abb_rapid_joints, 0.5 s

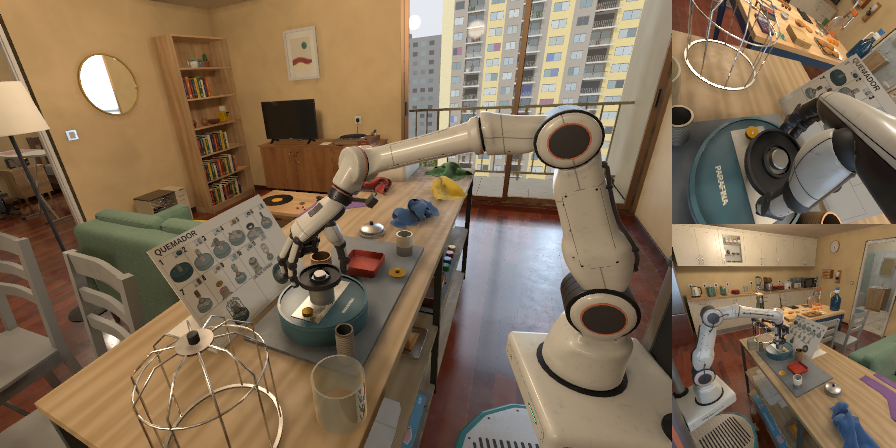R joints 15 12 93 15 60 -73, 669 -56 970, 0 -1 -100, 89 46 -1, 111, tips 21 -1 177, 33 131 178, 9 132 178, -14 57 94, -31 55 85. Torso joints 367. Camera 455 656 1426, 20 -89 -40, -98 -18 -8
MoveAbsJ [15.0,11.7,92.6,14.8,59.5,-72.9], vmax, fine, tool0;
g_MoveTo 111.3;
Set_thumb [21.5,-1.0,177.0];
Set_index [33.4,130.7,178.1];
Set_middle [8.5,132.5,178.2];
Set_ring [-13.8,56.8,93.9];
Set_little [-30.6,55.4,84.6];
Set_torso [367.2];

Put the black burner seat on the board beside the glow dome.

MoveAbsJ [15.0,11.6,93.0,15.2,59.2,-72.8], vmax, fine, tool0;
g_MoveTo 92.0;
Set_thumb [21.3,6.9,177.8];
Set_index [33.0,124.8,179.1];
Set_middle [8.5,126.0,178.2];
Set_ring [-13.8,57.8,91.9];
Set_little [-29.6,55.4,82.6];
